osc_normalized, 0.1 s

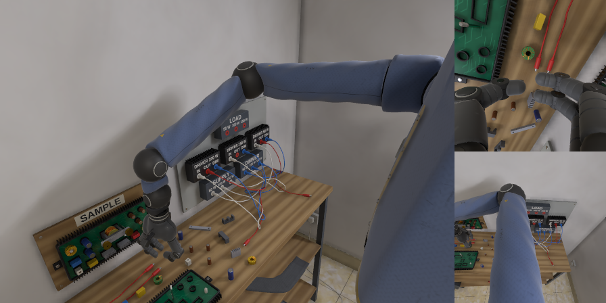R 740 171 91, 20 -3 -98, 95 26 19, 13, tips 0 -19 159, 15 17 160, -15 17 160. Base. Camera 113 538 750, 60 -70 -40, -77 -63 -6

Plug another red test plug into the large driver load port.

[0.021, 0.010, -0.035, -0.006, 0.001, 0.014, 0.78, 0.000, 0.000, 0.000, 0.000, 0.000, 0.000, 0.000, 0.000, 0.000, 0.000, 0.000, 0.000]
